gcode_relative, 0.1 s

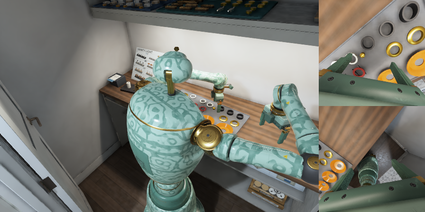R 370 -336 1087, -2 0 -100, -39 -92 1, 110. L 528 84 908, 0 1 -100, -63 -77 0, 110. Base. Camera -338 -549 1772, 42 66 -63, 79 -60 -10

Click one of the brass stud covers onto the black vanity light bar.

T2 G91 G1 X1.3 Y2.9 Z-0.5 A0.0 B0.0 C-3.7 S110.0
